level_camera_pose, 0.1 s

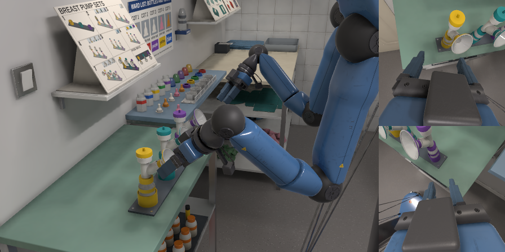R 123 478 1404, -62 71 -33, -46 0 89, 36. L -49 471 865, -56 71 43, 61 0 79, 84. Base. Camera 1485, -1 39 92, 100 2 0
R531619601438571467454500589036 L488618466444571543561500579084 B500500500

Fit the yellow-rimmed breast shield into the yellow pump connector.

L488619466444571542561500580084
